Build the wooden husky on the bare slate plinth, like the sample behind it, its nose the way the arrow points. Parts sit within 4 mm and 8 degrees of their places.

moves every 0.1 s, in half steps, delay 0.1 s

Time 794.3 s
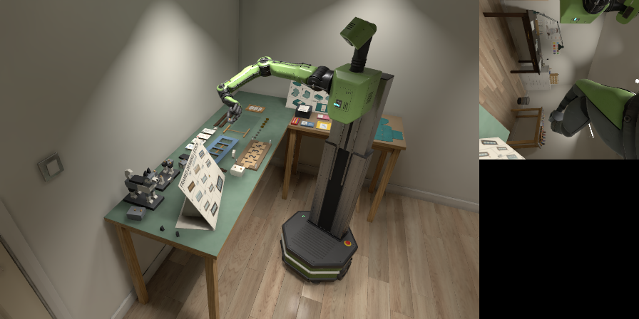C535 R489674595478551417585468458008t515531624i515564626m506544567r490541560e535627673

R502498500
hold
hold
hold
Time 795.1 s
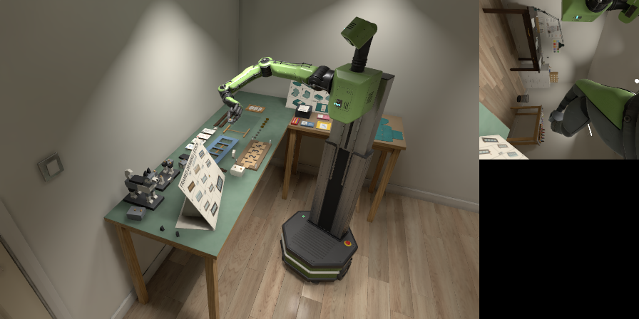C535 R489676595474548416584469456008t515531624i515564626m506544567r490541560e536628674

R500578484482528516500
R504584482484532516500
R508584481488532517500t501507498i500493498r500500499
R512584479492534515500i500492498m500500499
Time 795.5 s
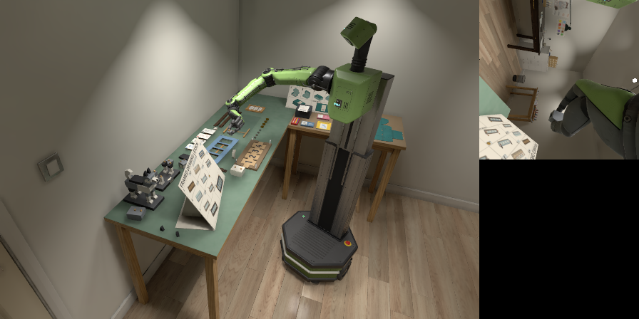C535 R488694591449533420575472441008t515531624i515564626m506544567r490541560e545649679

R517584478494536515500t501508498i501491497m500500498r500501498
R522586478498536514500t501509498i502490497m500500497r500501498
R528584479503536512500t501511497i502489497r500501498
R537584478507536511500m500501498r500501498
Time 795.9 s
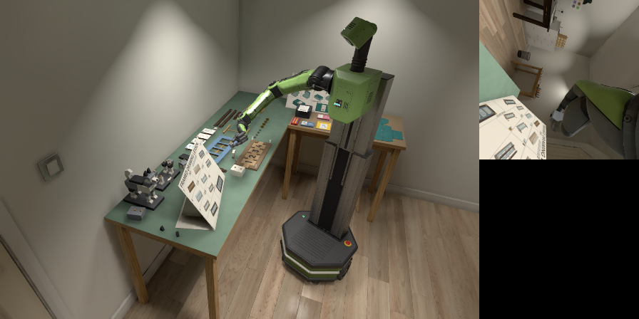C535 R491710588429525434562477425008t516531624i515563626m506544565r490542558e554664679

R543582476509536509500i501490497m500501498r500501498
R549582477513536505500
R553582478516534504500
R555586478518532502500
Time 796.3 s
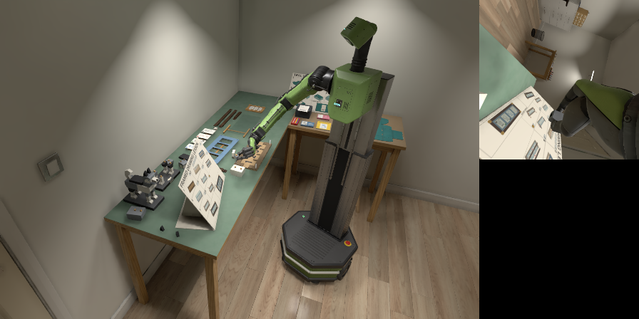C535 R500728584413524457541486410008t516531624i515563626m506545563r490543556e572683676

R555592476518528500500
R549598479516524498500
R540596482512518497500
R528576487508510497500
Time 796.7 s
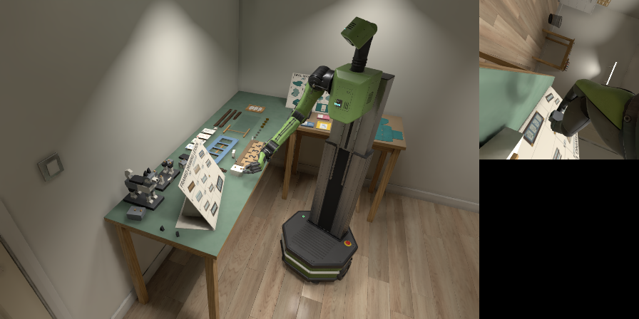C535 R510748580407528478523498403008t516531624i515563626m506545563r490543556e592698663

R519552492504506498500t500508498i501491498
R510524497t500509498i501490498
Rt500507498i501493498
R500498502t500505499i501495499m500500502r500499501
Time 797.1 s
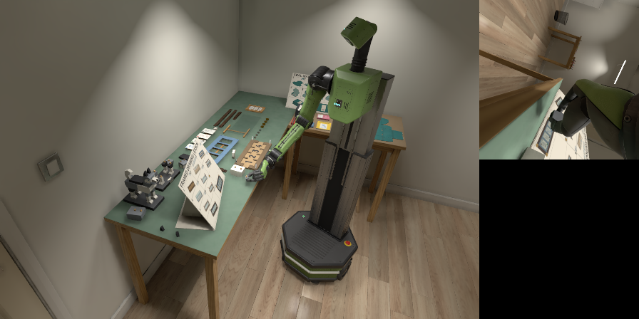C535 R514758578406529482519500402008t516531624i515564626m506545563r490543556e598703654

Rm500499503r500499503
R500502500m500499504
R500514502r500499503
R500524502500502500500
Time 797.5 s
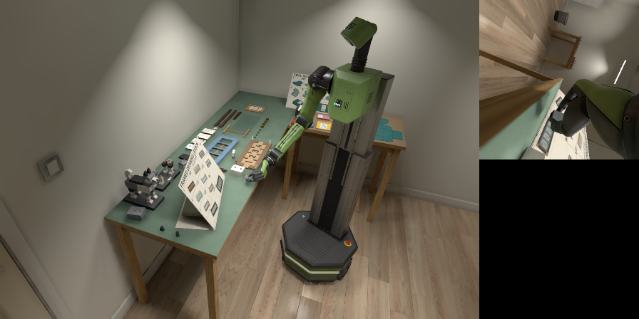C535 R514759578406529482519500402008t516531624i515564626m506544566r490542559e598704653

R498524502
R500520500500502500500
R502512500
R502506500
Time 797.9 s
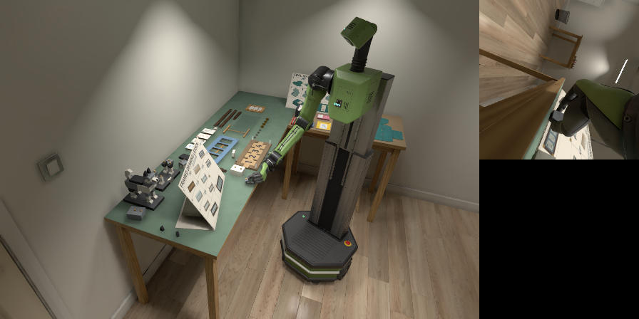C535 R514763579406529483517500402008t515531624i515564626m506544567r490541560e598704651

R502502500
R504502500
hold
hold
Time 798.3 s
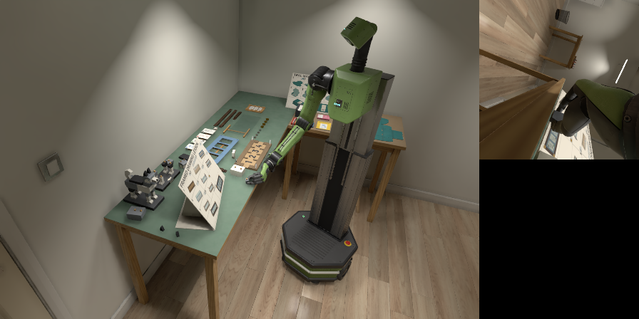C535 R514764579406529483517500402008t515531624i515564626m506544567r490541560e598705651

R502500500
hold
hold
hold
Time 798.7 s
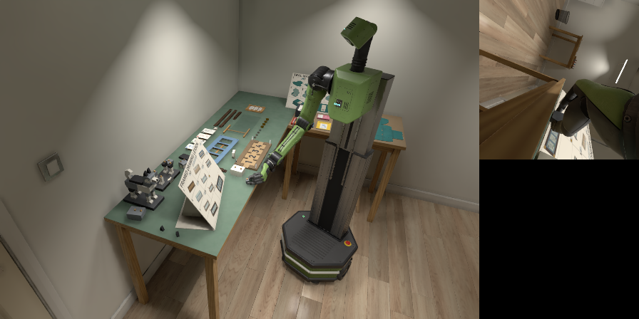C535 R514764579406529483517500402008t515531624i515564626m506544567r490541560e599705651

Rt500502499i500497499
Rt500501500i500499500
Rt500498500i500502500
Rt500497500i500503500
Rt500496500i500504500
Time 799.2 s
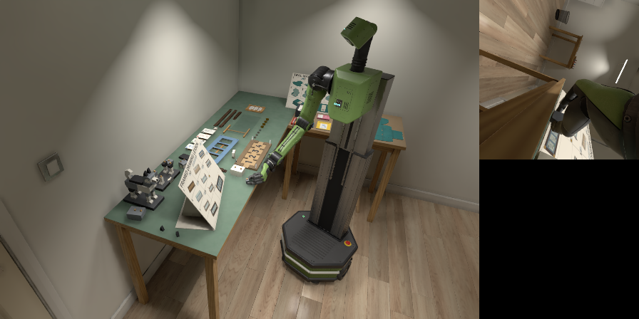C535 R514764579406529483517500402009t515530624i515565626m506544567r490541560e599705651

R500500500t500493500i500508500m500500502r500500502
Ri500505499m500499503r500499504
Rm500500505r500499504
Rm500500505r500499504
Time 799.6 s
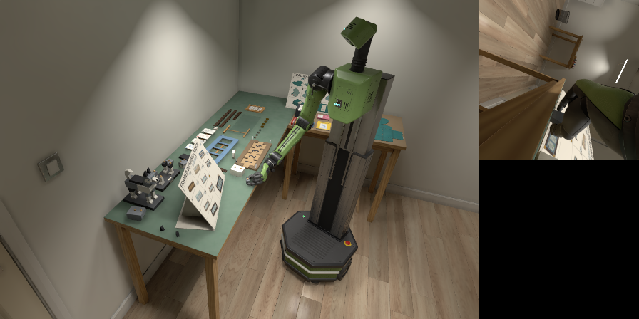C535 R514764579406529483517500402019t515524624i515572626m506544569r490541562e599705651

hold
R500496500m500500502
R500488500m500500501
R502478500500498500500
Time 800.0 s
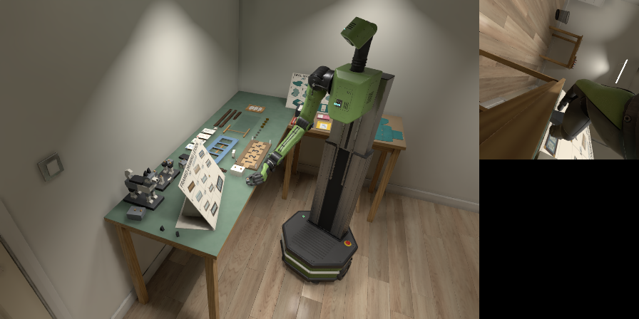C535 R514763579406529483518500402020t515522624i515572625m506543573r490540566e599704651

R502468502
R500464502500498498500
R498460500500496500500
R500470500
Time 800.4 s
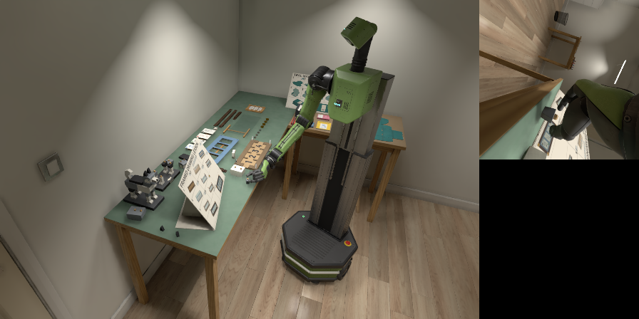C535 R514757579406530482519500402020t515522624i515572625m506543574r490540566e599703655

R500486500
hold
hold
hold
R493472507498498498500t500497500i499502500
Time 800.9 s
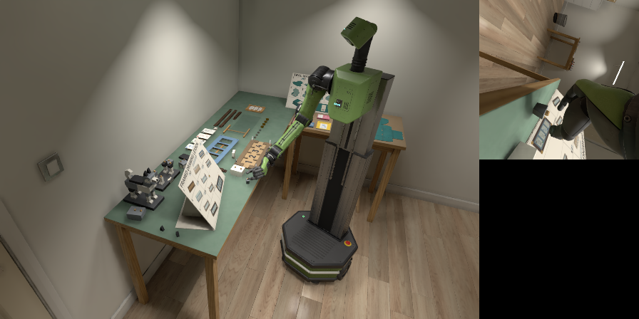C535 R514754579407530481520500402020t515522624i515572625m506543574r490540566e598702658

R484446516497494494500
R470432531491490489500t500498500i500501500
R457432540488488483500
R452436539486486478500
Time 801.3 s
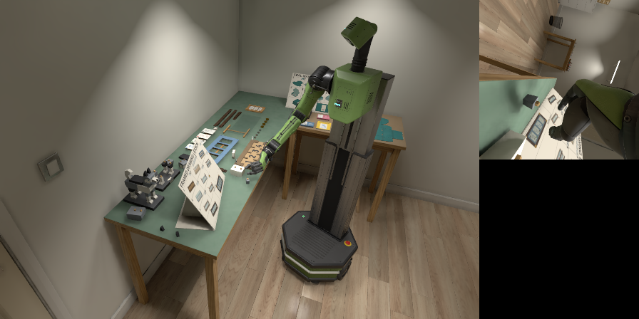C535 R510743583410534475525495403024t515520624i515574625m506543574r490540566e587692671

R452442533488486477500
R457444526489486475500
R464444518491486471500
R471440511493486469500
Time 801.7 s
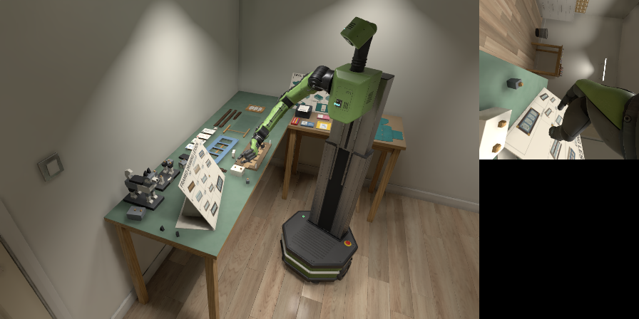C535 R502732589419546463532483407024t515520624i515574625m506543574r490540566e572678680

R475440505498486466500
R482442500502486464500
R487444493504486464500
R493446487506488464500
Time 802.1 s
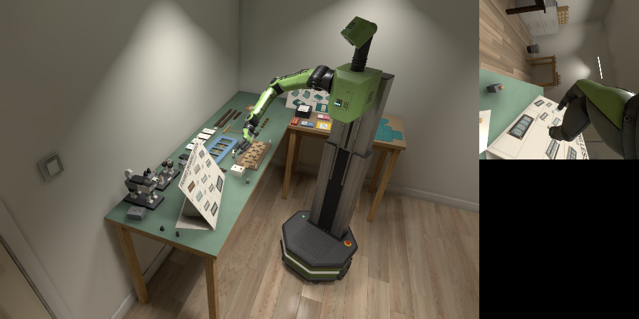C535 R497719590439565454537472411024t515520624i515574625m506543574r490540566e550651682

R500450486508490463500
R506452485512490463500
R508454483514492465500
R512456479516494466500
